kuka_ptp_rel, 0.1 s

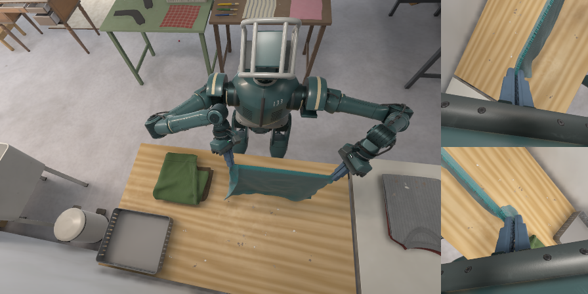R joints 101 42 -61 127 -93 98 -158, 396 -104 1223, 53 23 -82, 78 -51 36, 4. L joints 75 80 -40 120 107 -87 -37, 399 287 1205, 42 -40 -82, -91 -23 -35, 3. Torso joints 438. Base. Camera 705 -2 2035, -41 -17 -90, -15 98 -11

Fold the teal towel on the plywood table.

R: PTP_REL {A1 -0.21, A2 -0.11, A3 -0.45, A4 0.39, A5 -0.63, A6 -0.06, A7 0.61}
R: GRIP(2.5)
L: PTP_REL {A1 0.80, A2 -0.63, A3 0.17, A4 0.22, A5 -0.71, A6 -1.14, A7 1.08}
L: GRIP(0.0)
